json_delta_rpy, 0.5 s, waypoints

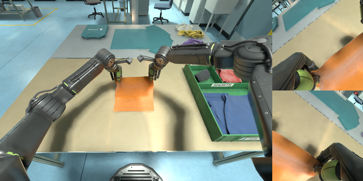R 608 -91 940, -20 6 -98, 98 5 -20, 0, tips 16 48 121, 20 59 126, 4 54 124, -13 50 122, -27 53 109. L 601 101 932, -20 -7 -98, -98 5 20, 0, tips 11 -49 120, 19 -57 125, 2 -58 125, -13 -51 122, -28 -54 109. Base. Head 0 50. Camera 103 0 1438, 64 0 -77, 0 -100 0

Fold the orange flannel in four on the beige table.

{"right": {"position": {"x": 35.5, "y": -0.3, "z": -31.9}, "rotation": {"roll": 0.1, "pitch": -1.5, "yaw": -0.1}, "thumb": {"thumb_x": 3.8, "thumb_y": 26.2, "thumb_z": -15.3}, "index": {"index_x": 0.5, "index_y": -22.6, "index_z": -9.9}, "middle": {"middle_x": 1.2, "middle_y": -7.0, "middle_z": -3.5}, "ring": {"ring_x": 0.0, "ring_y": 0.9, "ring_z": 0.0}, "little": {"little_x": -0.8, "little_y": 0.9, "little_z": 0.0}}, "left": {"position": {"x": 31.4, "y": 0.5, "z": -29.8}, "rotation": {"roll": 0.3, "pitch": -1.3, "yaw": 0.1}, "thumb": {"thumb_x": 9.0, "thumb_y": -24.6, "thumb_z": -14.3}, "index": {"index_x": 1.5, "index_y": 19.7, "index_z": -9.2}, "middle": {"middle_x": 2.0, "middle_y": 10.9, "middle_z": -4.3}, "ring": {"ring_x": 0.0, "ring_y": -0.9, "ring_z": 0.0}, "little": {"little_x": 0.2, "little_y": -1.3, "little_z": 0.0}}, "base": {"forward": -0.4, "left": -0.4, "turn_left": 0.0}}
